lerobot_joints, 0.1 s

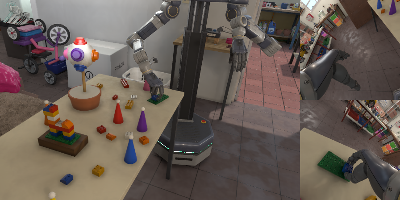R joints 70 48 -84 80 75 -61 -51, 493 -264 783, 1 0 -100, 61 79 0, 26, tips 15 25 124, 24 66 125, 6 67 125, -10 43 56, -22 41 51. L joints 48 60 -76 125 37 -100 57, 431 147 975, -1 0 -100, -100 0 1, 96, tips 15 12 123, 21 -106 124, 4 -106 125, -13 -107 122, -28 -104 102. Torso joints 573. Base. Camera 1682 -276 1422, -87 -1 -49, -5 100 5
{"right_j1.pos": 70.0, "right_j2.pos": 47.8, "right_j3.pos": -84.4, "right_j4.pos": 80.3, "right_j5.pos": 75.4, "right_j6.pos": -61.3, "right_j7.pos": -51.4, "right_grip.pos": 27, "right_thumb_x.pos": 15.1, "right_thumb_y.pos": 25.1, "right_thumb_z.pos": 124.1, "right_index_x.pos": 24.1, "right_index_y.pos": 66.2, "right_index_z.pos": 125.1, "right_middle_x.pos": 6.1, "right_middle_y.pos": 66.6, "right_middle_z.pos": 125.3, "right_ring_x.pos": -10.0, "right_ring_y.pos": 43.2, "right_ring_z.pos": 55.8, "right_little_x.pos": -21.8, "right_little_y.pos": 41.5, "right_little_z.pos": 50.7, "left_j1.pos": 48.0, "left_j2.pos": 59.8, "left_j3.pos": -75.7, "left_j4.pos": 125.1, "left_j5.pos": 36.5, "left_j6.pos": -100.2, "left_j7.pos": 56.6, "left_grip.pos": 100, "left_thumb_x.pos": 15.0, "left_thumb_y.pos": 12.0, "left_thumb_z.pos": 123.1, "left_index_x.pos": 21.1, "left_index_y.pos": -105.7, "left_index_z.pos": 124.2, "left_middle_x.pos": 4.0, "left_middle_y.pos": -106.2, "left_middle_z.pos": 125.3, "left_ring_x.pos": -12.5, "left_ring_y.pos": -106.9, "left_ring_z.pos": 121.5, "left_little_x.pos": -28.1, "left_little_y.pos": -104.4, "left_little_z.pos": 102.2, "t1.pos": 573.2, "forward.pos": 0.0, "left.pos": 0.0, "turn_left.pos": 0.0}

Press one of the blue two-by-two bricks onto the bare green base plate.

{"right_j1.pos": 70.0, "right_j2.pos": 47.5, "right_j3.pos": -84.6, "right_j4.pos": 80.0, "right_j5.pos": 75.3, "right_j6.pos": -61.0, "right_j7.pos": -51.6, "right_grip.pos": 12, "right_thumb_x.pos": 17.3, "right_thumb_y.pos": 45.4, "right_thumb_z.pos": 118.3, "right_index_x.pos": 22.6, "right_index_y.pos": 55.5, "right_index_z.pos": 122.0, "right_middle_x.pos": 5.3, "right_middle_y.pos": 56.8, "right_middle_z.pos": 121.0, "right_ring_x.pos": -10.2, "right_ring_y.pos": 43.5, "right_ring_z.pos": 55.6, "right_little_x.pos": -21.4, "right_little_y.pos": 41.5, "right_little_z.pos": 50.7, "left_j1.pos": 48.0, "left_j2.pos": 59.8, "left_j3.pos": -75.7, "left_j4.pos": 125.0, "left_j5.pos": 36.5, "left_j6.pos": -100.2, "left_j7.pos": 56.5, "left_grip.pos": 100, "left_thumb_x.pos": 15.0, "left_thumb_y.pos": 12.0, "left_thumb_z.pos": 123.1, "left_index_x.pos": 21.1, "left_index_y.pos": -105.7, "left_index_z.pos": 124.2, "left_middle_x.pos": 4.0, "left_middle_y.pos": -106.2, "left_middle_z.pos": 125.3, "left_ring_x.pos": -12.5, "left_ring_y.pos": -106.9, "left_ring_z.pos": 121.5, "left_little_x.pos": -28.2, "left_little_y.pos": -104.4, "left_little_z.pos": 102.2, "t1.pos": 573.2, "forward.pos": 0.0, "left.pos": -0.1, "turn_left.pos": 0.0}
